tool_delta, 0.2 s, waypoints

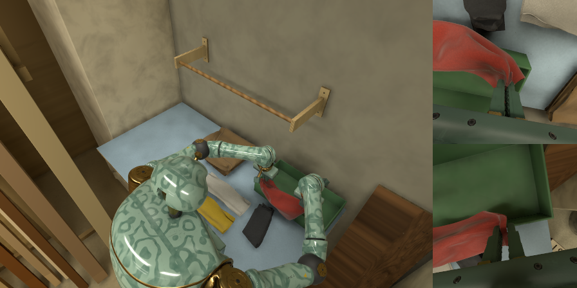R 375 1007 616, 17 97 16, 70 -1 -71, 11. L 218 1007 775, 16 97 18, -71 -1 71, 4. Base. Camera 1158, -2 70 71, 100 2 0

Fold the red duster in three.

R512506485500502501495 L487495485500498500502 B500500500
